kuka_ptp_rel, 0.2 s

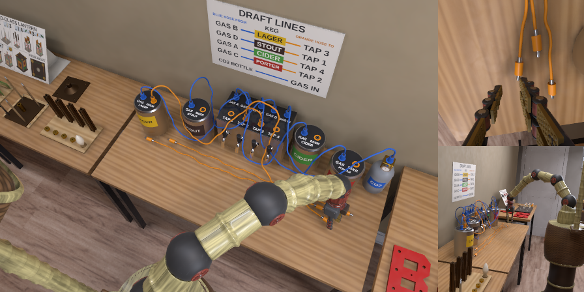R joints 34 41 30 65 -12 42 76, 598 -433 849, -3 -15 -99, 98 -20 0, 32. Torso joints 256. Base. Camera -8 -294 2242, 46 26 -85, 41 -91 -6

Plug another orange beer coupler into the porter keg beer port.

PTP_REL {A1 -0.49, A2 2.00, A3 -1.01, A4 -2.17, A5 0.28, A6 1.19, A7 0.12}
